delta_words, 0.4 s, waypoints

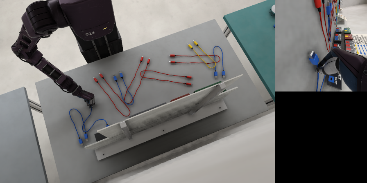R -297 1197 288, 9 71 -70, 99 0 13, 0, tips 13 32 106, 14 45 106, 5 36 58, -8 34 52, -17 33 47. Base. Camera 2058, -2 95 30, 100 2 0

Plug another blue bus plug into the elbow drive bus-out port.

R right 10 near 1 tipaway 0t501509497i502491497m500501497r500501497l500501498 B500500500
